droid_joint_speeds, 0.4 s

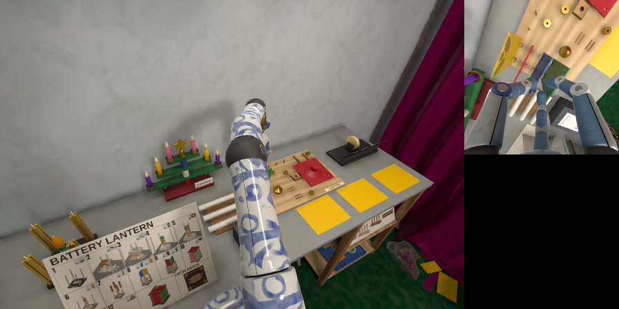R joints 14 63 -33 48 24 69 143, 629 -317 211, 3 -14 -99, -100 -1 -3, 18, tips 0 -17 146, 15 9 147, -15 9 146. Torso joints 581. Base. Camera 16 113 858, 68 -34 -65, -45 -89 0

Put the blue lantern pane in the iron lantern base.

[0.01, 0.05, 0.01, -0.01, 0.01, -0.04, 0.02, 0.87, 0.000, 0.000, 0.000, 0.000, 0.000, 0.000, 0.000, 0.000, 0.000, 0.000, 0.000, 0.000, 0.000]
